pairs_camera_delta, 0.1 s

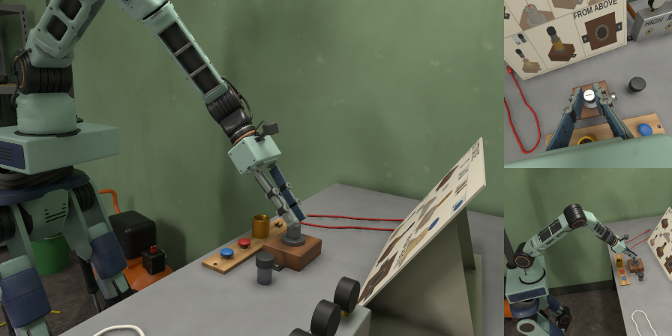R 86 96 800, 52 84 -17, -56 18 -80, 24. Camera 389, 4 -97 -25

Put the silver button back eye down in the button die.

position x=+0 y=+0 z=+0 grip=+18
